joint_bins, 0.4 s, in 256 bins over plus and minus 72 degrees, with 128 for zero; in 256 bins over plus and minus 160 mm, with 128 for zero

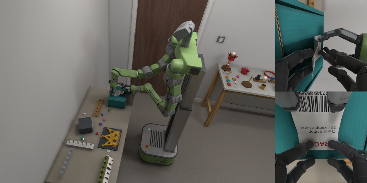R joints -22 21 32 52 135 123 69, 584 3 941, 9 0 -100, -1 100 0, 25, tips 19 -21 147, 18 20 147, -18 20 147, -18 -20 147. L joints -49 -20 12 106 105 67 44, 485 -2 967, 93 0 -38, 38 -1 93, 27, tips 18 22 146, 18 -22 146, -18 -23 147, -18 22 146. Torso joints 795. Base. Camera 276 1361 2294, 4 -72 -69, -99 -14 9

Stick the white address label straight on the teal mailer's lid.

128 128 128 128 128 128 128 80 127 128 128 128 128 128 128 128 128 128 128 128 127 128 128 128 127 129 128 54 128 128 128 128 128 128 128 128 128 128 128 128 128 128 128 128
